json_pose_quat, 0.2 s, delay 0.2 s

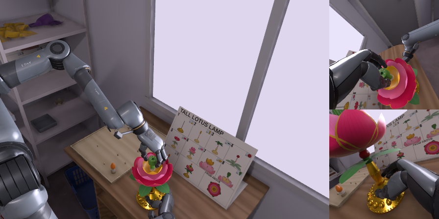R 514 -220 43, -3 91 -41, 97 12 19, 48, tips 22 17 124, 26 77 124, 6 86 125, -13 41 61. L 512 -202 242, 1 1 -100, -44 90 1, 35, tips 16 -22 123, 26 -74 125, 6 -73 125, -13 -40 63. Base. Camera 66 -761 1034, 53 60 -60, 77 -64 5
{"right": {"position": [0.514, -0.220, 0.043], "rotation": [0.348, -0.518, -0.662, -0.415], "gripper": 0.048, "thumb": [0.022, 0.017, 0.124], "index": [0.026, 0.077, 0.124], "middle": [0.006, 0.086, 0.125], "ring": [-0.013, 0.041, 0.061]}, "left": {"position": [0.512, -0.202, 0.242], "rotation": [0.004, -0.225, 0.974, 0.006], "gripper": 0.035, "thumb": [0.016, -0.022, 0.123], "index": [0.026, -0.074, 0.125], "middle": [0.006, -0.073, 0.125], "ring": [-0.013, -0.040, 0.063]}, "base": [0.000, 0.000, 0.000]}

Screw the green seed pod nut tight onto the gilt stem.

{"right": {"position": [0.513, -0.220, 0.032], "rotation": [0.352, -0.525, -0.660, -0.405], "gripper": 0.033, "thumb": [0.017, 0.021, 0.123], "middle": [0.006, 0.077, 0.125]}, "left": {"position": [0.515, -0.204, 0.242], "rotation": [0.001, -0.564, 0.826, 0.002], "gripper": 0.036, "thumb": [0.016, -0.020, 0.123], "index": [0.026, -0.073, 0.125], "middle": [0.006, -0.074, 0.125], "ring": [-0.013, -0.040, 0.066]}}
